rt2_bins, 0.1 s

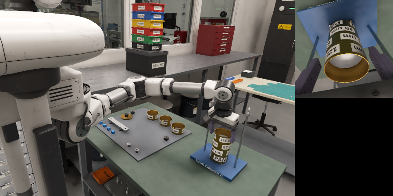R 770 -268 994, 26 -2 -96, 8 100 0, 84. Base. Camera 8 -515 1440, 69 62 -37, 68 -73 4

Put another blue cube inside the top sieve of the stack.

0 114 132 128 128 128 128 60 128 128 128
